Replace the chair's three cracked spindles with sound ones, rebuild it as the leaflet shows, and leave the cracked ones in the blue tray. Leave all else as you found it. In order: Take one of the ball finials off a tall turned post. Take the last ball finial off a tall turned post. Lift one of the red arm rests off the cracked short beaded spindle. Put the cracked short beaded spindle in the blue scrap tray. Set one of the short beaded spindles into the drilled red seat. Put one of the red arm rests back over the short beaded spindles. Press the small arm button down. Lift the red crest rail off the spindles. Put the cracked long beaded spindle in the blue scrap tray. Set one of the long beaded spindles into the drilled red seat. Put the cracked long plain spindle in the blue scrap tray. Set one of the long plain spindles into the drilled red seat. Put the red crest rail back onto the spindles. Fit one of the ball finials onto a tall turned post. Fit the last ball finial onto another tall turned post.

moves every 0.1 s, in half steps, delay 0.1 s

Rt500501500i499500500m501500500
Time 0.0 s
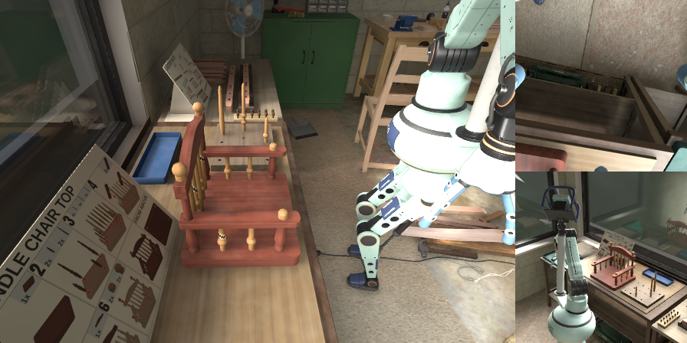C538 R605604353500600501474501403142t500418647i571541647m429541647e627498425

R500500503t500512500i490494500m510494500
hold
Rt500511499i491495499m509495499
Rt500507499i491495499m509495499
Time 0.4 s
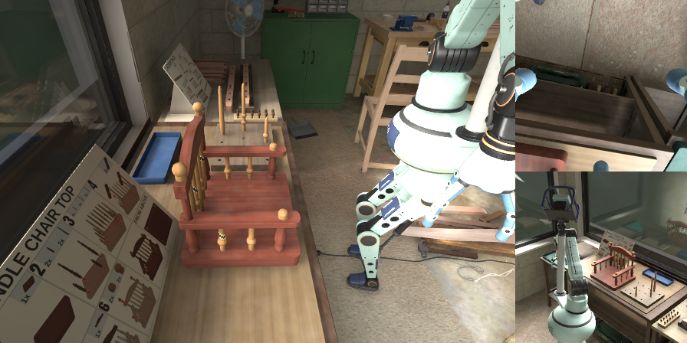C538 R605604354500600501474501403123t500430647i560535647m440535647e627498425

Rt500506500i490495500m510495500
Rt500505500i490494500m510494500
Rt500505500i489494500m511494500
Rt500507500i490494500m510494500
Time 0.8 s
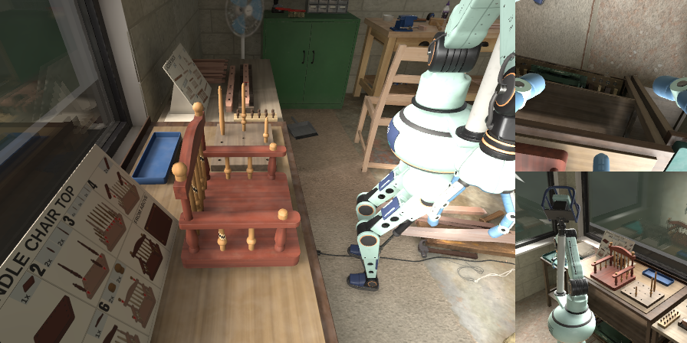C538 R605604354500600501474501403101t500438647i549528647m451528647e627498425

Rt500508500i490494500m510494500
Rt500509500i490494500m510494500
Rt500509500i490494500m510494500
Rt500509500i490494500m510494500
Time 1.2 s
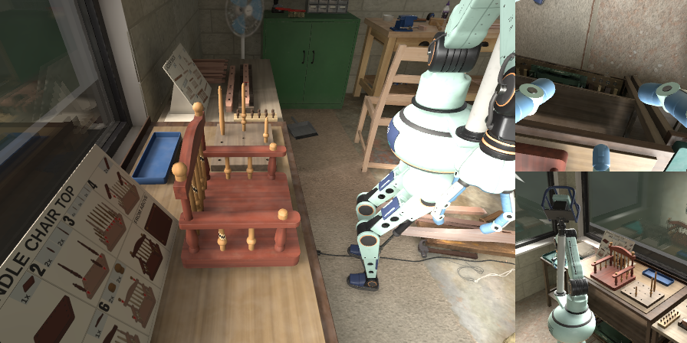C538 R605604354500600501474501403076t500448646i537521647m463521647e627498425

Rt500510500i496497500m504497500
Rt500512500i496498500m504498500
Ri499499500m501499500
Rt500508498i486492496m514492496
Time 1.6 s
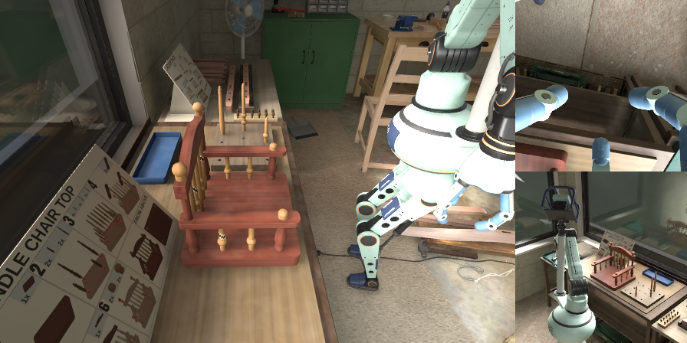C538 R605604354500600501474501403060t500459647i532518647m468518647e627498425

Rt500504500i499499500m501499500
R493498504t500511498i488493496m512493496
R470492518500502500500t500501501i506503502m494503502
R445484534500506500500
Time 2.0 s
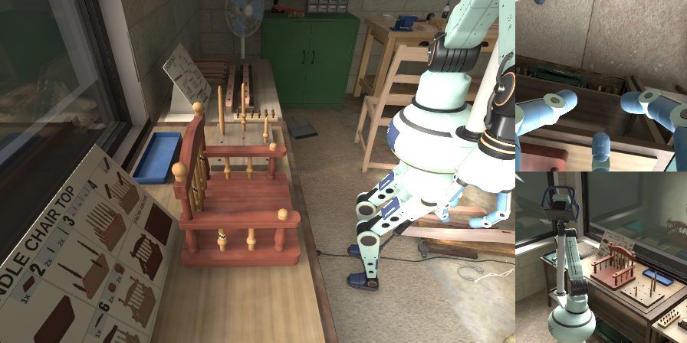C538 R603604354500600501474501403040t500469645i523513645m477513645e627498425

R427478550500508500500
R418474558500508500500
R416472565500508500500t500499500i501501500m499501500
R420472570500508500500
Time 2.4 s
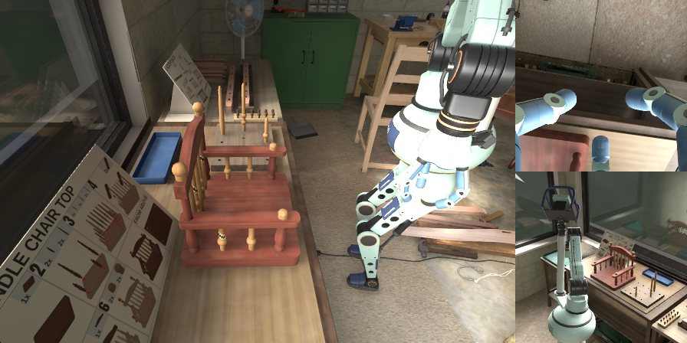C538 R585598368500600500468501405053t500466646i530517647m470517647e619493435

R425472573501508502500
R428472579501508502500
R433472582501510502500
R437472586501510502500
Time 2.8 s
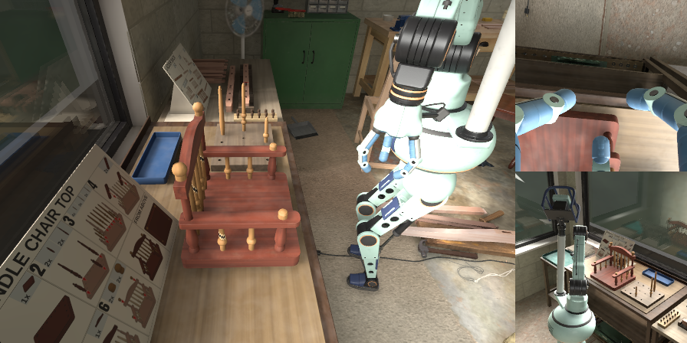C538 R570592385500600500461500408054t500465646i530517647m470517647e615489446

R443470590500510500500
R448470593500510500500
R456472596501510502500
R463472598503510500500
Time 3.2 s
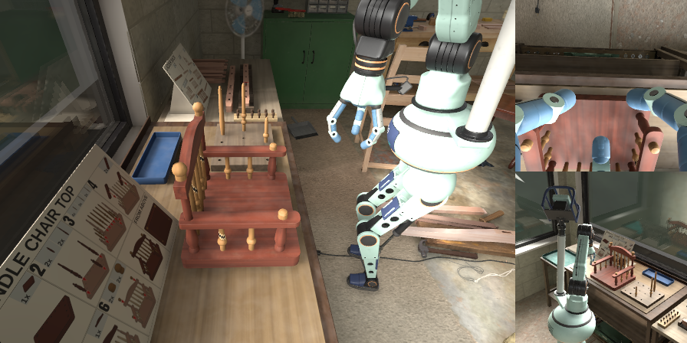C538 R559586402500600500455500410054t500465646i530517647m470517647e614485455

R470472600503510500500
R476474600501508502500
R483474602500508500500
R490474607502510499500
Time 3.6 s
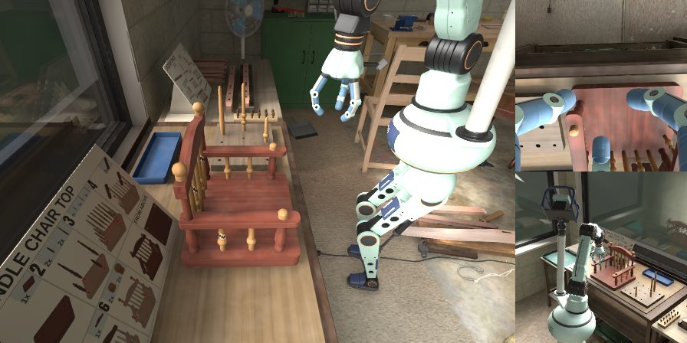C538 R553580424500600500450500414054t500465646i530517647m470517647e617480467

R495474607503510500500
R501476605503508500500
R507476608502508499500
R511478607502510499500
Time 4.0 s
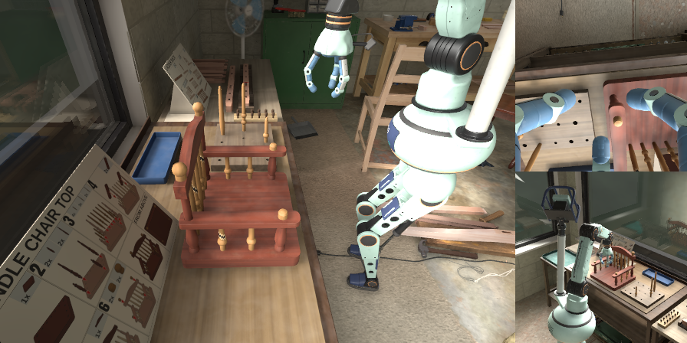C538 R553575448500600500444500417054t500465646i530517647m470517647e623475478

R515478606503510500500
R521478606503508500500
R525480605503506500500
R528480603503508500500
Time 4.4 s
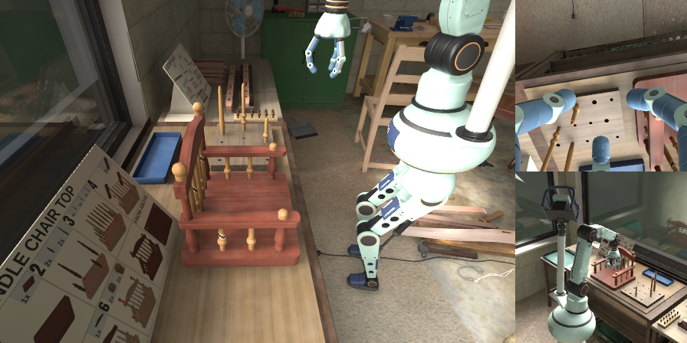C538 R557570471500600500438500421054t500465646i530517647m470517647e633471486

R531480603502508499500
R534482600502508499500
R538482602503506500500
R541482602503506500500
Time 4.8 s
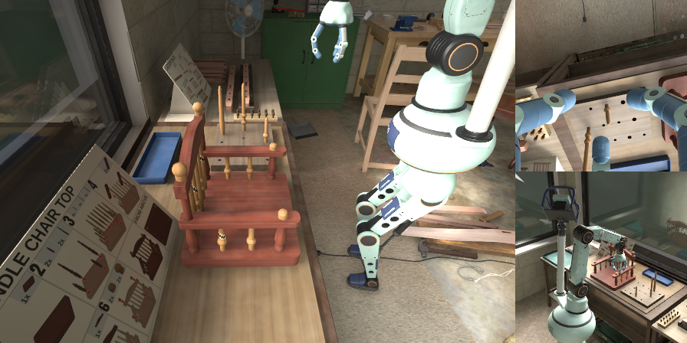C538 R566565496500600499434499425054t500465646i530517647m470517647e646469490

R541484599502508499500
R540484595502508499500
R536488578
R527492556503502500500
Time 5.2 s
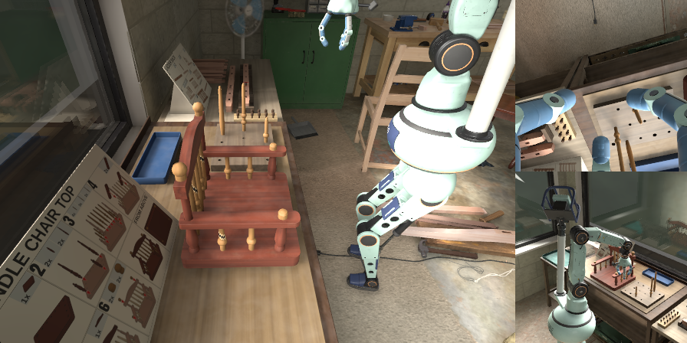C538 R575562516500600499430499429054t500465646i530517647m470517647e651468488

R514496528
hold
R498500501
hold
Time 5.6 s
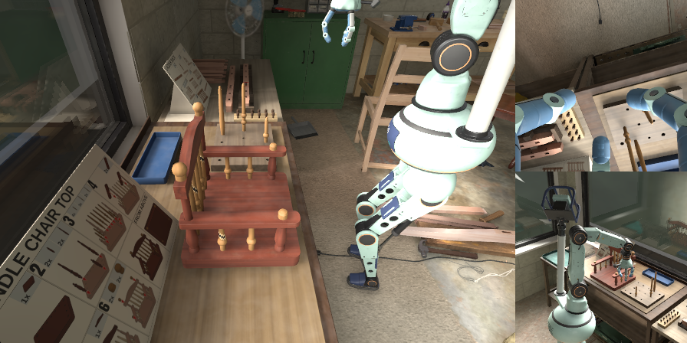C538 R576562520499600500430499429054t500465646i530517647m470517647e652468488

hold
B502503502
B504507505
B507512508
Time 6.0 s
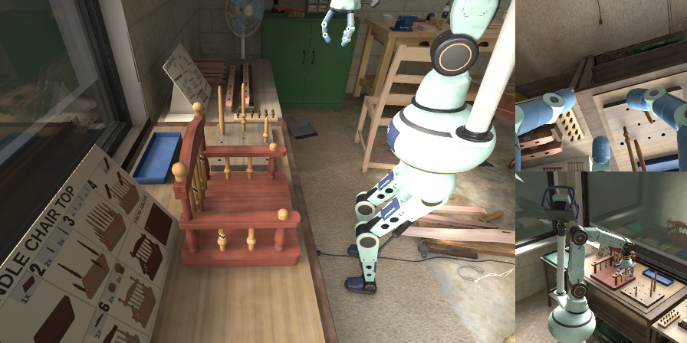C538 R576562519499600500430499429054t500465646i530517647m470517647e651468488

B510517511
B513521514
B515525516
B517529519
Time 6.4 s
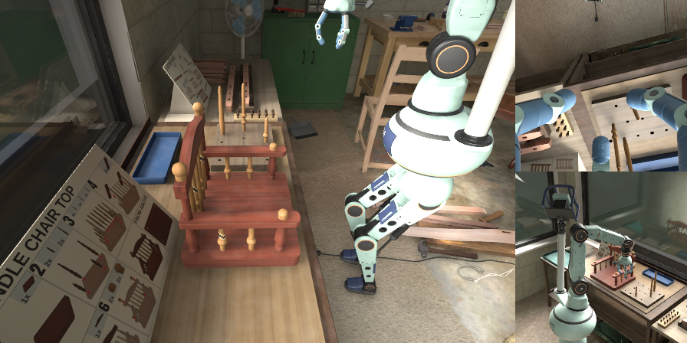C538 R567562508499600500433499426054t500465646i530517647m470517647e643468479

B519531521
B520534523
B521536523
B522537524
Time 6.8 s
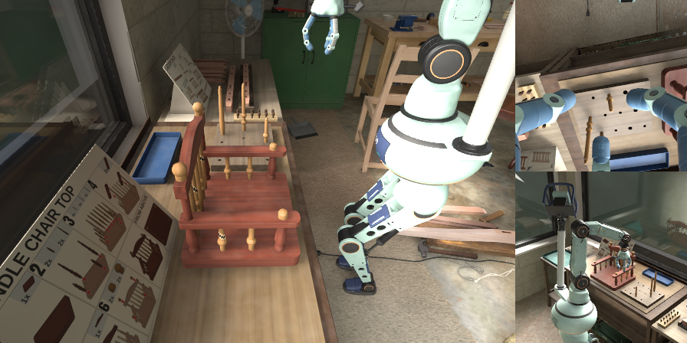C538 R553562490500600500438500421054t500465646i530517647m470517647e632468467

B522538525
B521537524
B522537524
B521535524
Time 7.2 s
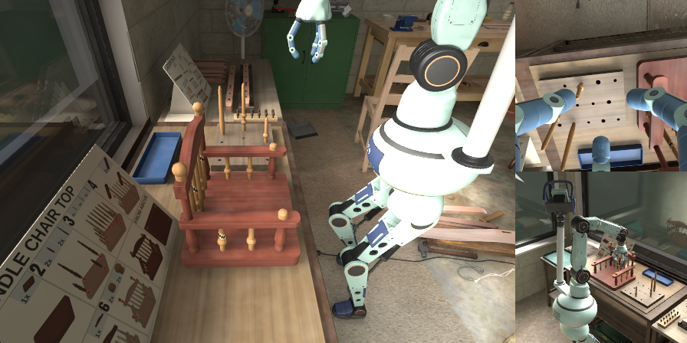C538 R540562469500600500444500417054t500465646i530517647m470517647e620468452

R500500500 B520533523
B519531521
B516528518
B514524515
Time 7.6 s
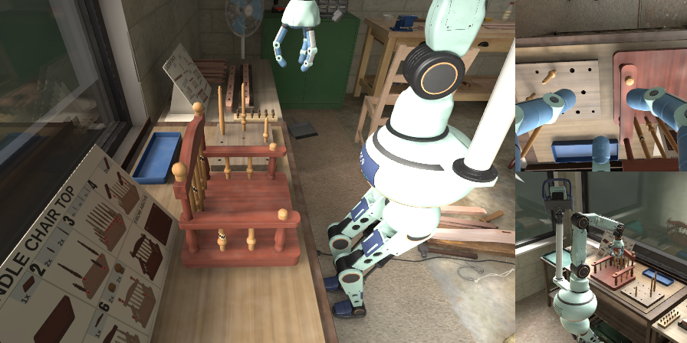C538 R530562450500600500450500414054t500465646i530517647m470517647e611468438

B512520513
B510516511
B507512508
B504507505
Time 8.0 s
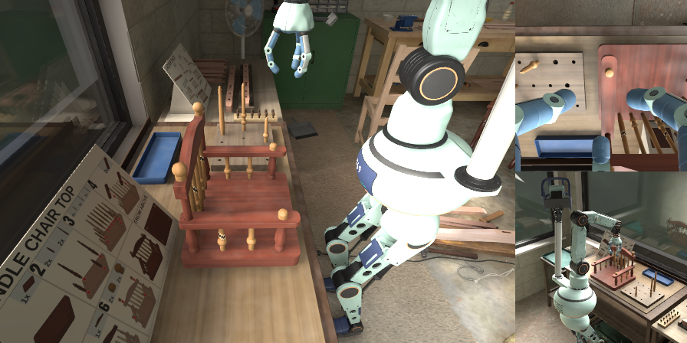C538 R525562440500600500453500412054t500465646i530517647m470517647e607468431

hold
hold
hold
hold
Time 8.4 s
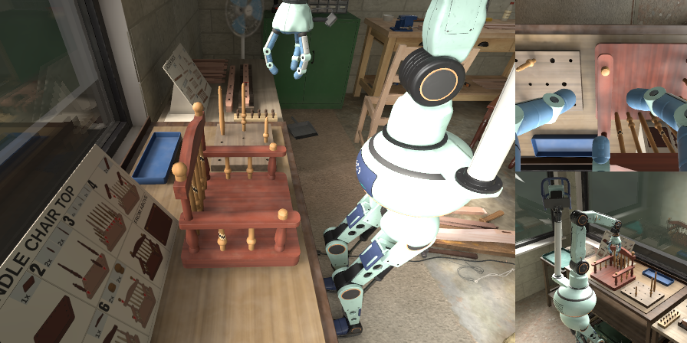C538 R526562440500600500453500412054t500465646i530517647m470517647e606468430

hold
R470500497
R437502494
R410502491502500499500
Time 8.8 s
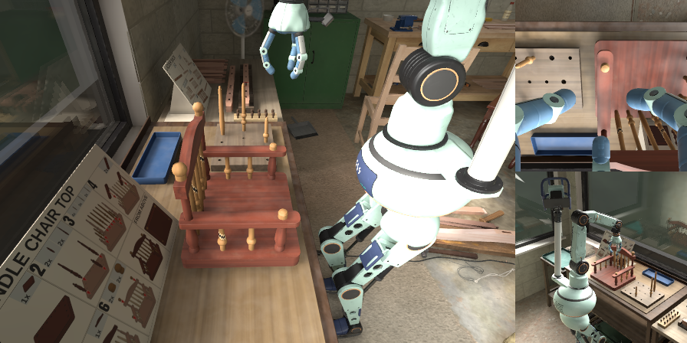C538 R519562439500600500453500412054t500465646i530517647m470517647e600469431

R399500490
R394502491
R397504491
R396508490
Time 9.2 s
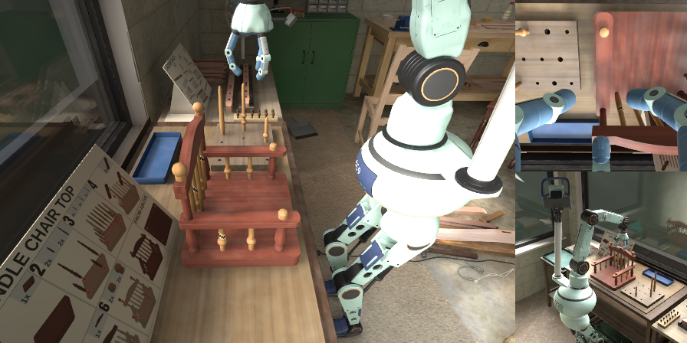C538 R497562437501600501453501412054t500465646i530517647m470517647e579474432

R394510491
R394508491
R400506492
R418524494
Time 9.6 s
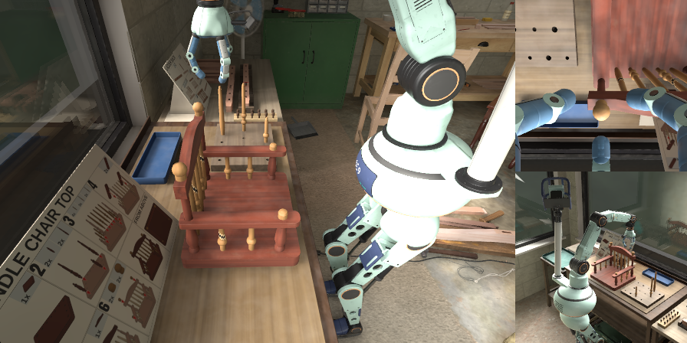C538 R474564435501600501453501412054t500465646i530517647m470517647e558485432

R441544499
R470552499
R492550499
R500528500
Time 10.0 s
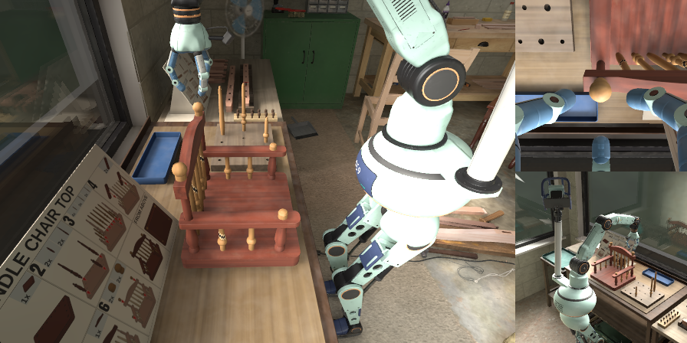C538 R466574434501600501453501412054t500465646i530517647m470517647e550492432

hold
R501502502500502500500
hold
R500500500
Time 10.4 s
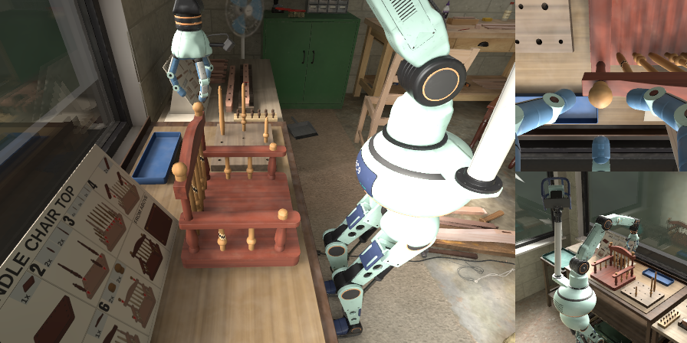C538 R466575435500600501452501412054t500465646i530517647m470517647e550492432

R500502500t500505500i495497500m505497500
R500522500
R498542501
R497548500t500504500i495497500m505497500
R497542500t500504500i495497500m505497500
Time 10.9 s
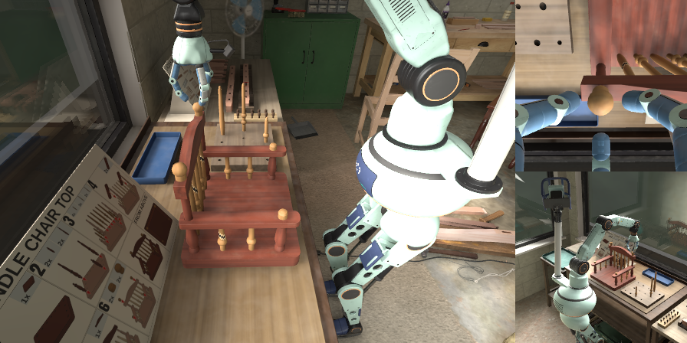C538 R466580435501600501452501412044t500470646i526515647m474515647e548493432

R500524500t500504500i495497500m505497500
Rt500504500i495497500m505497500
Rt500504500i495497500m505497500
Rt500504500i495497500m505497500
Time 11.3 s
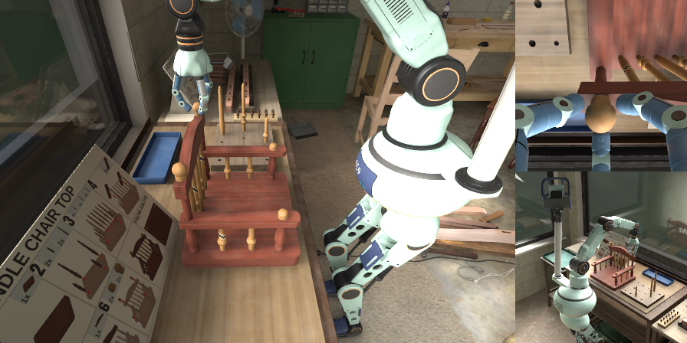C538 R465585435500600501452501412031t500475646i520511647m480511647e547494432

Rt500504501i495497500m505497500
Rt500504500i499500499m501500499
R500502500t500506498i491495496m509495496
Rt500517491i476487485m524487485
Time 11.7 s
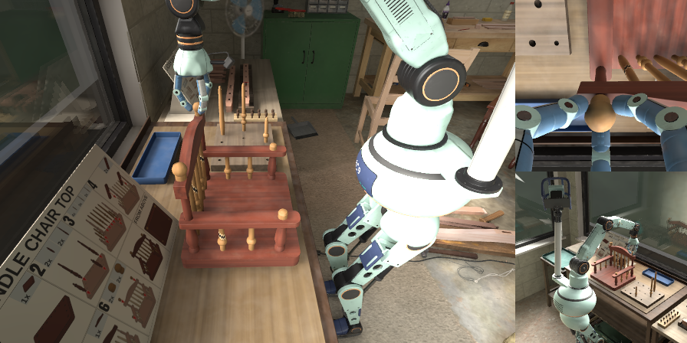C538 R465585435500600501452501412026t500478647i518510647m482510647e547494432

Rt500527484i465480473m535480473
Rt500529482i463478469m537479469
R500496500m536479470
R500488500
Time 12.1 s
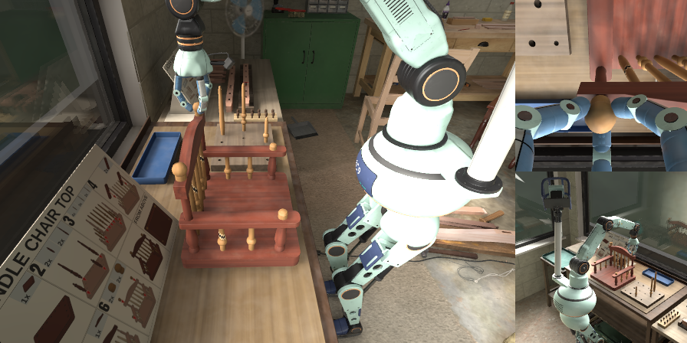C538 R465586435500600501452501412022t500480646i516510646m485510646e547494432

R500480500
R500478500
R500484500
hold
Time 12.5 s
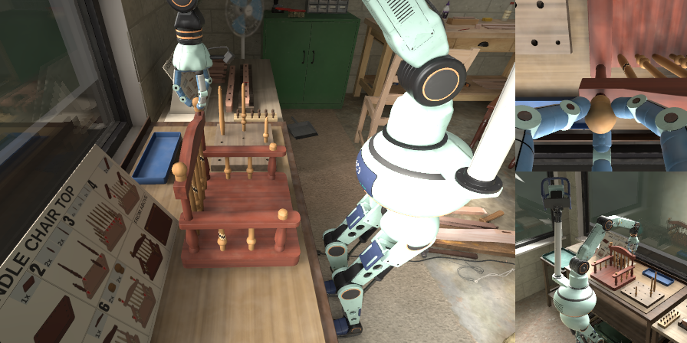C538 R465582435500600501452501412022t500480646i516510646m485510646e548493432

hold
hold
R510482496
R523472490
R545500479
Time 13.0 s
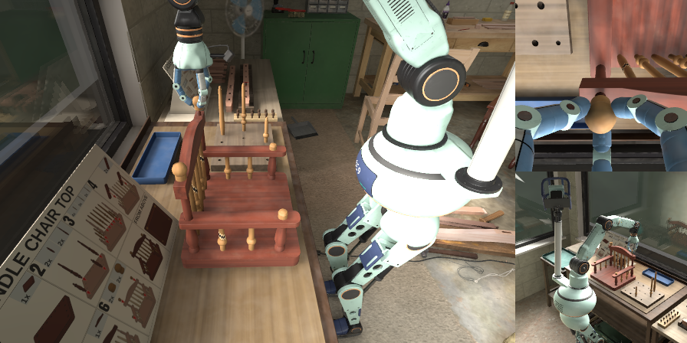C538 R467579434500600501452501412022t500480646i516510646m485510646e551491432

R564542470
R573560465
R573562465
R566566466
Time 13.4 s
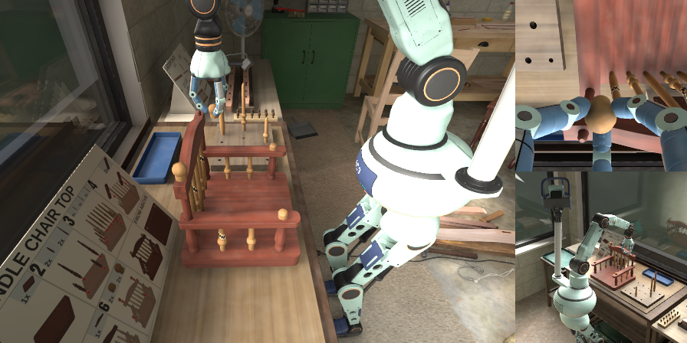C538 R481588428500600501452501412022t500480646i516510646m485510646e558485429

R559574467i465478470m534478470
R553578467
R551580467
R551582464
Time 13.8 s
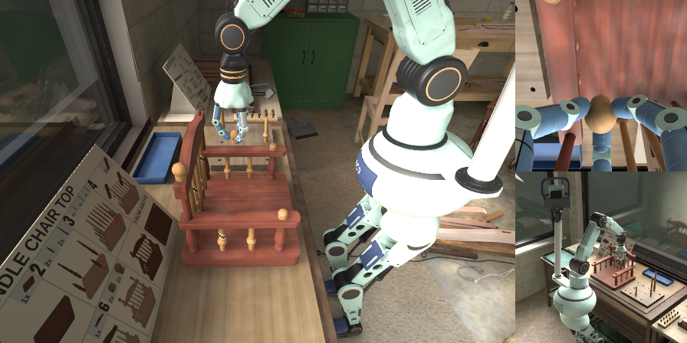C538 R494604420500600501452501412022t500480646i516510646m485510646e558485426

R548580464
R547580462
R544580465
R532580475
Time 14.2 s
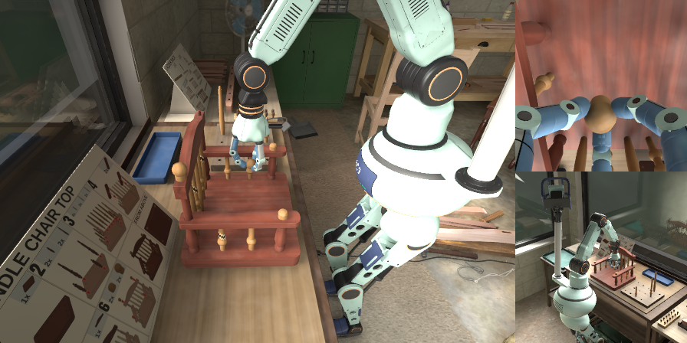C538 R504622412500600501452501412022t500480646i516510646m485509646e553490421

R517574486
R506562495
R502548499
R500536500
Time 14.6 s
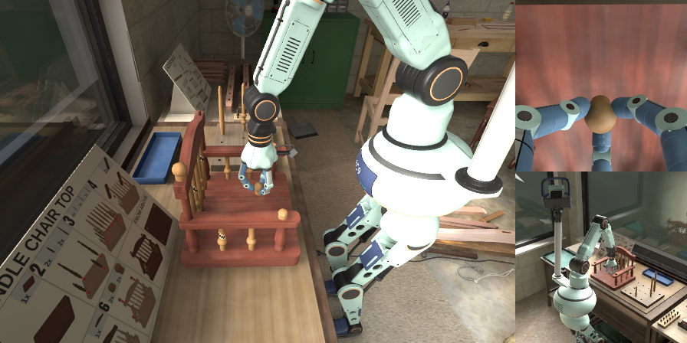C538 R507637409501600501452501412022t500480646i516510646m485509646e544498418

R500526500
hold
R500504500
Rt500528482m534478472
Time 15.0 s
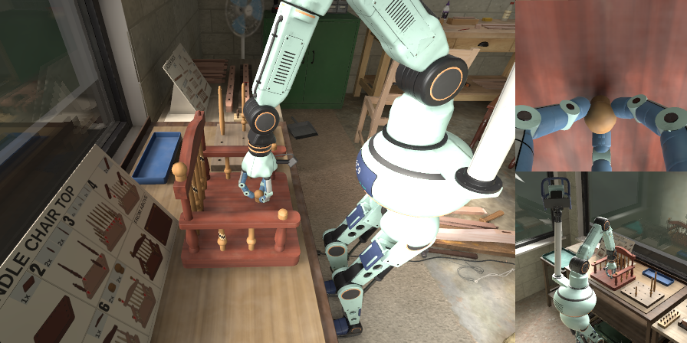C538 R507642409500600500452501412022t500480646i516510646m485509646e543500418

hold
Rt500522488i472482480m527483481
Rt500508497i490493495m510494495
Rt500499500i501501500m499501500
Rt500497500i502502500m498502500
Rt500496500i504502500m496502500
Rt500494500i506503500m494503500
